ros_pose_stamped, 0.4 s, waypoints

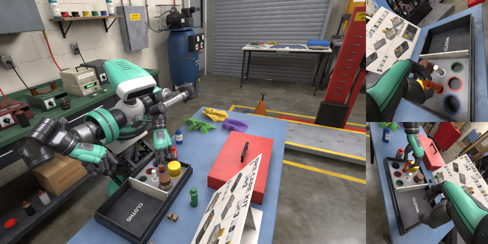R 459 -432 205, 0 0 -100, 64 77 0, 36, tips 15 22 124, 23 72 125, 6 72 125, -10 40 66, -22 39 59. L 500 -189 98, -1 -1 -100, -70 71 0, 17, tips 15 -30 124, 24 -63 125, 6 -61 125, -10 -42 56, -22 -41 52. Base. Camera 986 -666 663, -51 70 -49, 82 57 -5
right_pose: {position: {x: 0.4595, y: -0.4325, z: 0.2055}, orientation: {x: 0.343, y: 0.939, z: 0.002, w: 0.001}}
right_gripper: {position: 0.0358}
right_thumb: {thumb_x: 0.0150, thumb_y: 0.0216, thumb_z: 0.1242}
right_index: {index_x: 0.0233, index_y: 0.0725, index_z: 0.1250}
right_middle: {middle_x: 0.0061, middle_y: 0.0722, middle_z: 0.1255}
right_ring: {ring_x: -0.0097, ring_y: 0.0402, ring_z: 0.0657}
right_little: {little_x: -0.0216, little_y: 0.0389, little_z: 0.0592}
left_pose: {position: {x: 0.5004, y: -0.1892, z: 0.0980}, orientation: {x: 0.381, y: -0.925, z: 0.002, w: 0.004}}
left_gripper: {position: 0.0167}
left_thumb: {thumb_x: 0.0154, thumb_y: -0.0300, thumb_z: 0.1237}
left_index: {index_x: 0.0238, index_y: -0.0627, index_z: 0.1249}
left_middle: {middle_x: 0.0059, middle_y: -0.0607, middle_z: 0.1250}
left_ring: {ring_x: -0.0104, ring_y: -0.0418, ring_z: 0.0562}
left_little: {little_x: -0.0217, little_y: -0.0411, little_z: 0.0516}
base: {forward: 0.0000, left: 0.0000, turn_left: 0.000}

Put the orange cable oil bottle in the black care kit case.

right_pose: {position: {x: 0.4592, y: -0.4324, z: 0.2058}, orientation: {x: 0.343, y: 0.939, z: 0.002, w: 0.001}}
right_gripper: {position: 0.0359}
right_index: {index_x: 0.0233, index_y: 0.0726, index_z: 0.1250}
right_middle: {middle_x: 0.0061, middle_y: 0.0722, middle_z: 0.1254}
right_ring: {ring_x: -0.0098, ring_y: 0.0397, ring_z: 0.0651}
right_little: {little_x: -0.0210, little_y: 0.0388, little_z: 0.0584}
left_pose: {position: {x: 0.5004, y: -0.1892, z: 0.0940}, orientation: {x: 0.380, y: -0.925, z: -0.001, w: 0.000}}
left_gripper: {position: 0.0028}
left_thumb: {thumb_x: 0.0162, thumb_y: -0.0421, thumb_z: 0.1204}
left_index: {index_x: 0.0227, index_y: -0.0560, index_z: 0.1229}
left_middle: {middle_x: 0.0064, middle_y: -0.0541, middle_z: 0.1218}
left_ring: {ring_x: -0.0106, ring_y: -0.0420, ring_z: 0.0558}
left_little: {little_x: -0.0212, little_y: -0.0411, little_z: 0.0517}
base: {forward: -0.0001, left: 0.0000, turn_left: 0.000}
